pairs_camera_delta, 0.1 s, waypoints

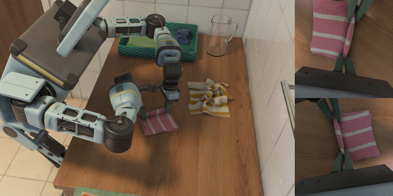R -16 77 1361, 37 69 62, 29 55 -79, 7. L 92 54 1387, -7 83 55, -29 -54 79, 8. Base. Camera 1021, 0 -72 -70

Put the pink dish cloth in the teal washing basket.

R: position x=+5 y=-29 z=-47 rotation rx=-0.5 ry=-0.5 rz=+0.6 grip=-2 | L: position x=+5 y=-34 z=-48 rotation rx=+0.9 ry=-0.5 rz=+0.2 grip=-3 | base forward=+0 left=+0 turn_left=+0.0
